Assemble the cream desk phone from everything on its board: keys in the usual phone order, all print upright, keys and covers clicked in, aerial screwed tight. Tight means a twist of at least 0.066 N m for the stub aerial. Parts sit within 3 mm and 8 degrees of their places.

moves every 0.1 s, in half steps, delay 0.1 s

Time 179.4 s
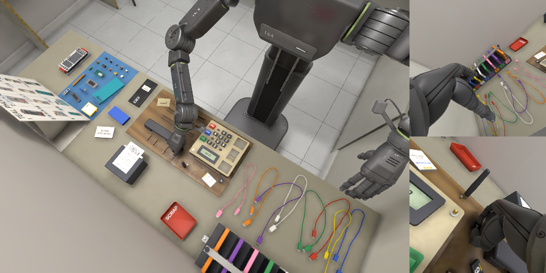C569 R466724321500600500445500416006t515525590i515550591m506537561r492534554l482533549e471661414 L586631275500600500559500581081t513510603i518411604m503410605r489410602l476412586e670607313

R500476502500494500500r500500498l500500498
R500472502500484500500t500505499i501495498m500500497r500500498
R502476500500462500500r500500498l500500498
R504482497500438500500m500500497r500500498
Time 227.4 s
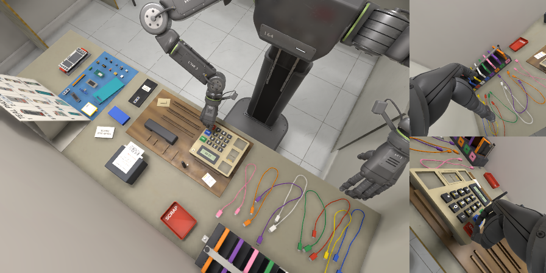C569 R501712345500600500467500406000t514529591i516548591m506537557r492535550l482534546e456629406 L586631275500600500559500581081t513510603i518411604m503410605r489410602l476412586e670607313

R474430464500478500500l501499502e486430503
R457426437500472500500m500500502l500500501e490416492
R439430412500468500500t500499499r500500501l500500501
R427442394500466500500e504430471
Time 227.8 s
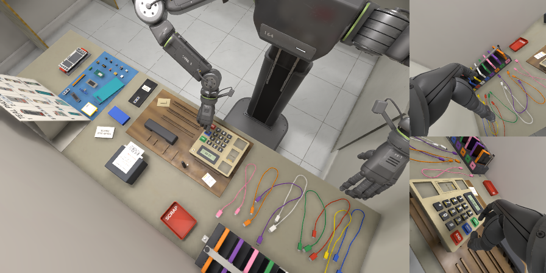C569 R497702339500600501478501403016t514519591i514560591m505537562r492534555l482533549e454620406 L586631275500600500559500581081t513510603i518411604m503410605r489410602l476412586e670607313

R423454385500464500500e514446458
R421468382500464500500e518470449
R421478384498466500500e526482438 Le500498500
R429486394496470499500e526500439 Le498498498
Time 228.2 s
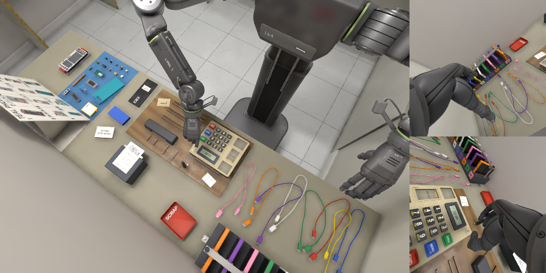C569 R485694321500600502498502400017t514519590i514560591m505537562r492534556l482533550e455609400 L586631275500600500559500581081t513510603i518411604m503410605r489410602l476412586e670607313

R439492410496476499500e523520452
R456498434496482501500e517536466
R468504453498486500500e514544477
R483508477498490500500e509534484
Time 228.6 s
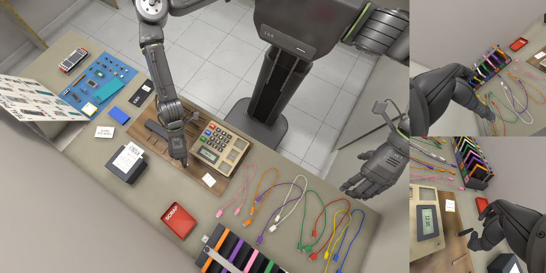C569 R475692306500600501512501401017t514519590i514560591m505537562r492534556l482533550e459611392 L586631275500600500559500581081t513510603i518411604m503410605r489410602l476412586e670607313

Re505518493
hold
hold
hold
